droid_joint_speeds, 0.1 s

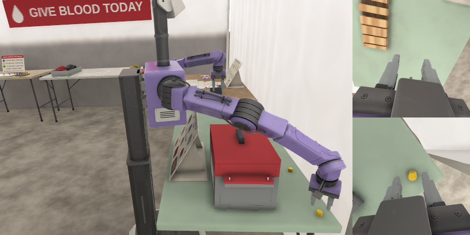R joints 86 43 43 46 -25 -57 -51, 600 -456 57, 13 16 -98, 77 -64 0, 42. L joints 65 85 124 118 -45 -124 -25, 419 380 318, 0 0 -100, -98 18 0, 45. Torso joints 780. Base. Camera -1 -1137 724, 8 93 -36, 99 -10 -5

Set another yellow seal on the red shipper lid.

[-0.22, -0.10, 0.09, -0.24, 0.09, 0.01, -0.12, 0.56, 0.00, -0.01, 0.00, 0.00, 0.00, -0.01, 0.01, 0.52, -0.001, 0.000, 0.000, 0.00]
